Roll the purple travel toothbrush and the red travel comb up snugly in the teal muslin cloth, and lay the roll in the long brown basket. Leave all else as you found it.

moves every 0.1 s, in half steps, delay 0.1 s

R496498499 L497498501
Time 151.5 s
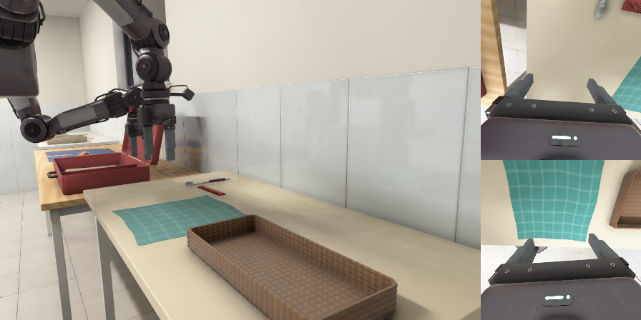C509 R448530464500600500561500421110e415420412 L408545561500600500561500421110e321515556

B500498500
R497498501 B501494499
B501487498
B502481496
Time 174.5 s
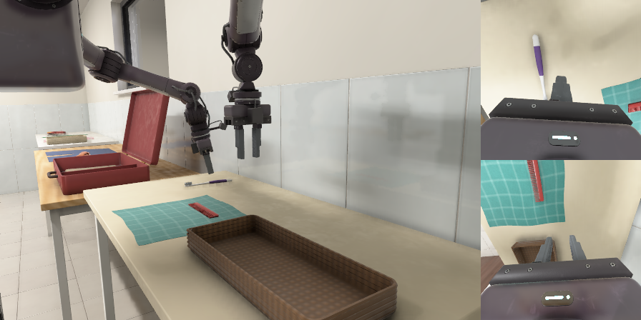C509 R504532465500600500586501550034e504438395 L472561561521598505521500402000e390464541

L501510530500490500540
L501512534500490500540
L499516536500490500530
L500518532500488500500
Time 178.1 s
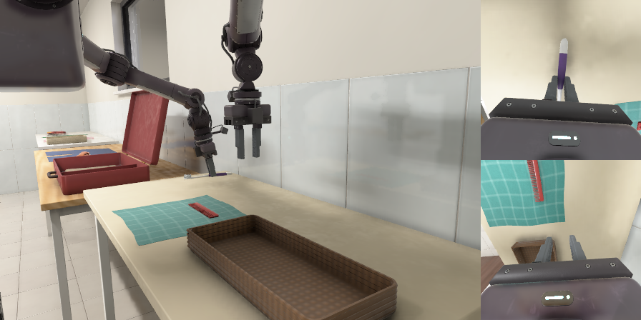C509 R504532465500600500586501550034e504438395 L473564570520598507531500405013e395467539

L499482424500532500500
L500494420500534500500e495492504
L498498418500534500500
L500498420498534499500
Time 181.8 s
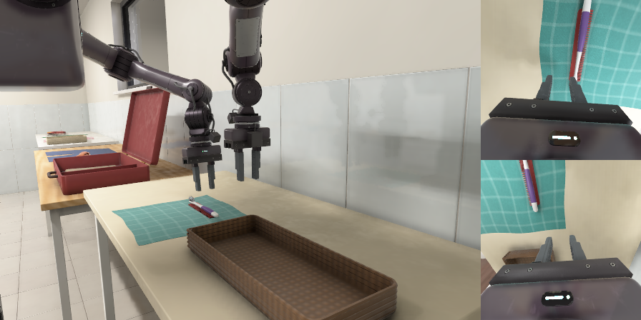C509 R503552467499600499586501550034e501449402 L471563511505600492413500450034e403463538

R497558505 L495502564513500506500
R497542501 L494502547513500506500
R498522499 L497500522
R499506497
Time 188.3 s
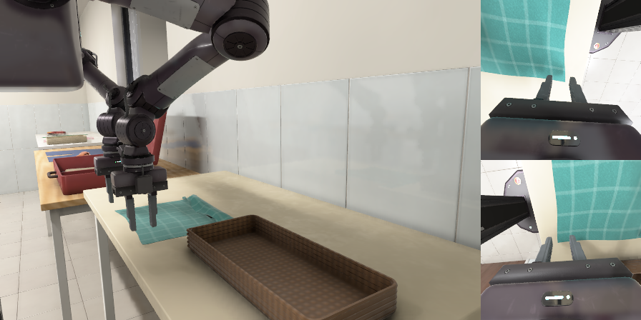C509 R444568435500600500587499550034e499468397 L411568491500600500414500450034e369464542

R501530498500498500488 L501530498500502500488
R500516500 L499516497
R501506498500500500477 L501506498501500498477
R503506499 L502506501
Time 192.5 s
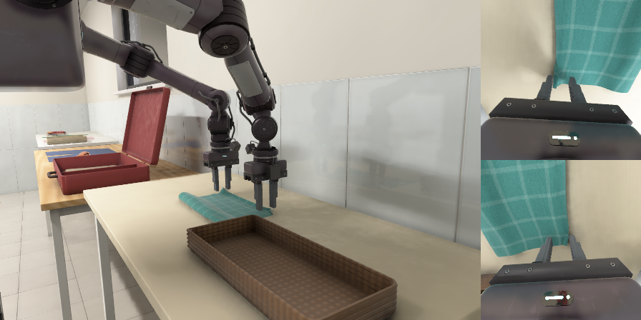C509 R515569477500600500587500550034e491462416 L483569532500600500413500451035e418462530

hold
R497494493 L498494496
R491476492 L492474494
R483456486500500500526 L484456489500498500526
R457458470 L458458473
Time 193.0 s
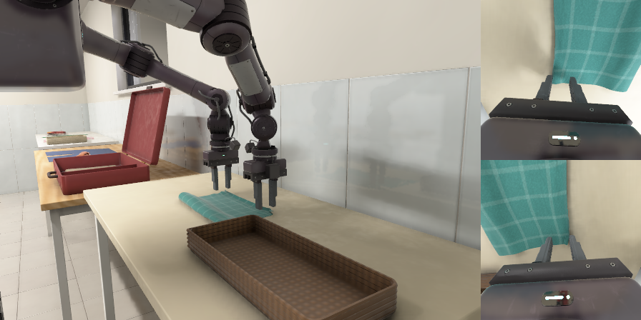C509 R515567476500600500587500550034e492460415 L482567532500600500413500451035e417460531

R430472457 L431470459500500500500
R419482452 L420482454
R423488454e519490462 L424490455e452492523
R432494458e512494472 L434494459e461492517
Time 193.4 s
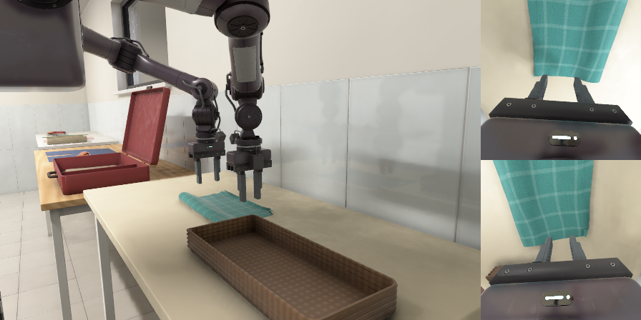C509 R500560468501600500587499550048e501454401 L468560523500600501413501450061e402456540

R442498465e508502478 L443496466
R457502475e504504488 L457502475
R469506481 L469504481
R485504487 L484502489
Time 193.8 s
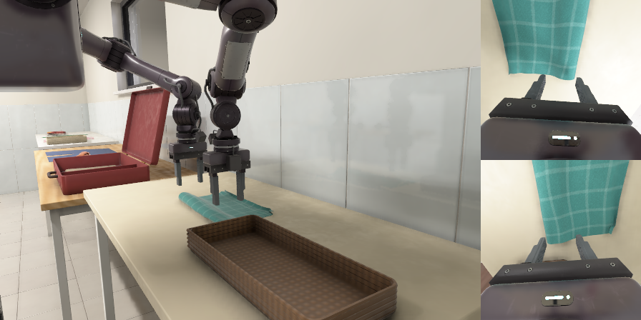C509 R489560461501600500587499550060e502455398 L457560517500600500413500450061e396456542

hold
hold
hold
R496518495 L505518489
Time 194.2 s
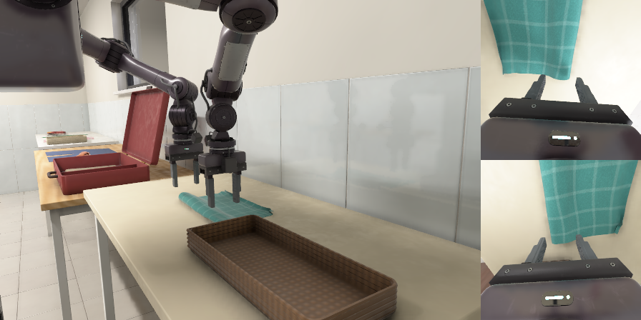C509 R488560460500600500587500550060e502455397 L455560516500600500413500450061e395456542

R496538492 L508536481
R498546492 L506544485
R499542494 L504542491
R499532497 L501534496
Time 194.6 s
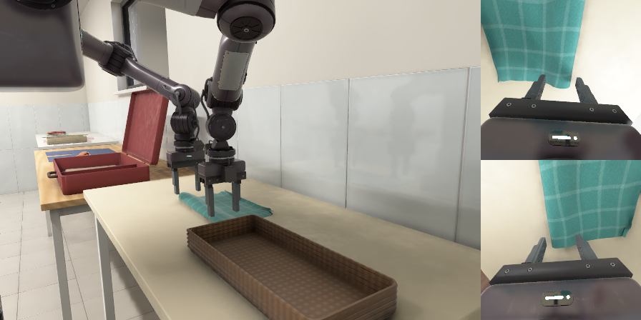C509 R487568459500600500587500550060e501460398 L457568514500600500413500450061e399461540

R498522499 L497524498
R497512498 L498512499
hold
hold
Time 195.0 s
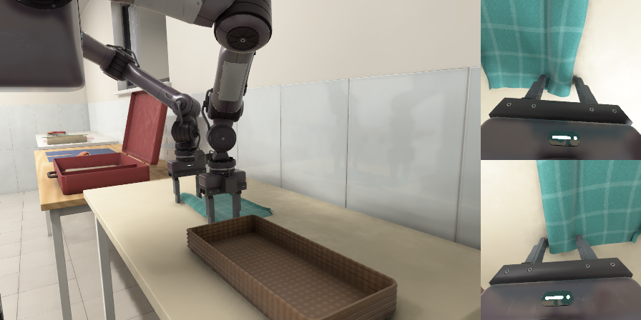C509 R487573459501600500587499550060e500462399 L457573514500600500413500450061e400463539

R499500497501498503460 L499500497500500500460
R499500497499498502460 L499500497500500500460
R499500497500500500460 L498500496499500502460
hold
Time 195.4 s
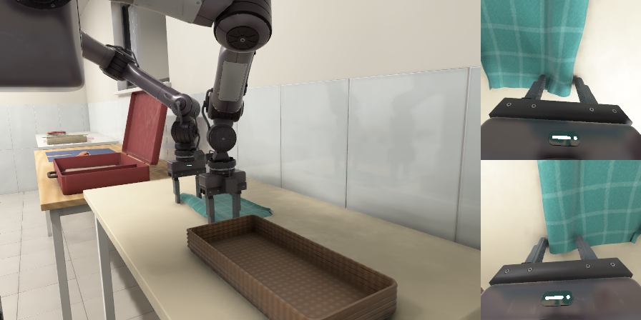C509 R487573459500600500586500551058e500462399 L457573514500600501413501450061e400463539

R499500497500500500460
R499500497499500502490 L497500498500500500460
R498500496499500502490 L497500498500500500490
R497500498500500500495 L497500498500500500491
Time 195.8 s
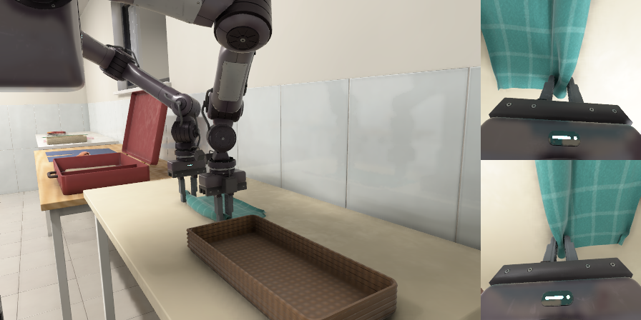C509 R488573459500600500586500551010e500462399 L457573514500600500413501450011e400463539

R498502496500500500495 L497502498499500502495
R499502497500500500490
R499500497500502500490
R499500497500500500493
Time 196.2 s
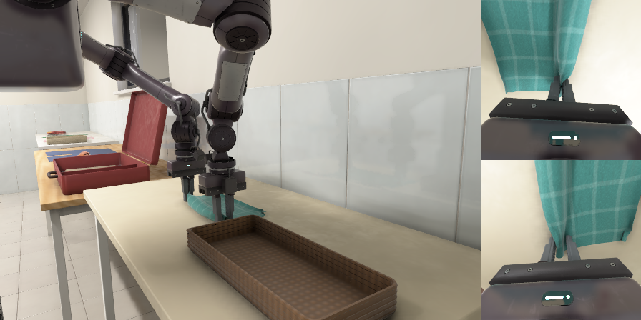C509 R487573459500600500586500551016e500462399 L457573513500600500413500450004e400463539

R499500497500500500492
R499500497500500500492
R499500497500500500492
hold
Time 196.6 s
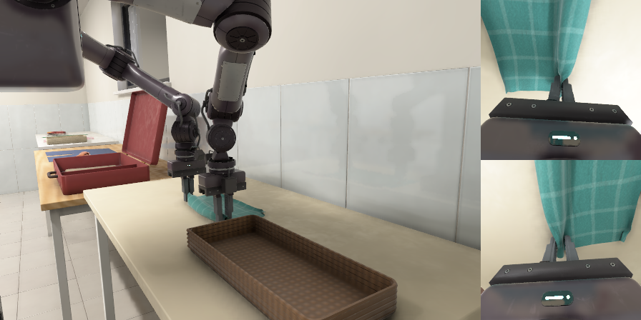C509 R487573459500600500586500551014e500462399 L457573513500600500413500450004e400463539

hold
hold
hold
hold
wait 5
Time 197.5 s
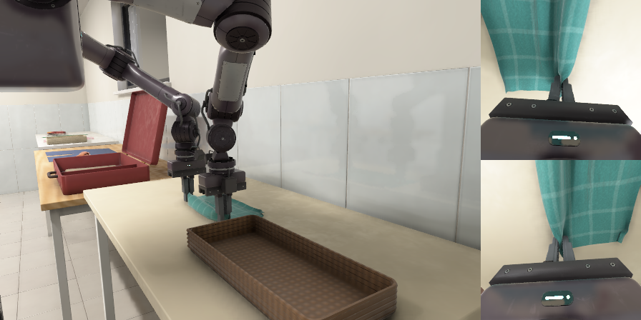C509 R487573459500600500586500551008e500462399 L457573513500600500413500450004e400463539

hold
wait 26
R492470494 L490470493
R482438488e514460487 L481438489
R466414479 L468414480
